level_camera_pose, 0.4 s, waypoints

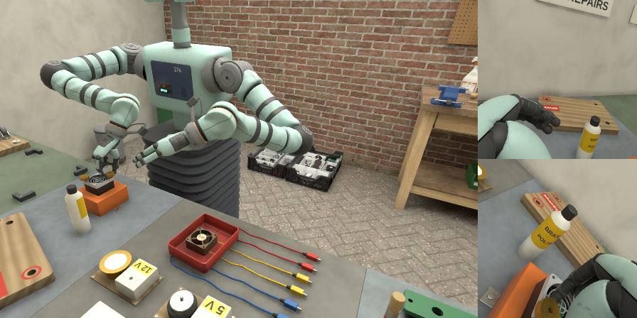R -380 443 754, 1 100 0, -63 1 -77, 10, tips 9 23 104, 14 53 105, 6 37 53. L -214 326 651, -71 58 40, 49 0 87, 73, tips 13 4 105, 18 -82 106, 4 -82 105. Base. Camera 544, 1 45 89, 100 -3 0
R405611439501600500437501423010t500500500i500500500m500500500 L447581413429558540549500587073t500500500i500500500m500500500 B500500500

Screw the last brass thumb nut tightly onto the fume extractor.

R406611438500600501425501434011t500498500i500502500 L447582413i500499500
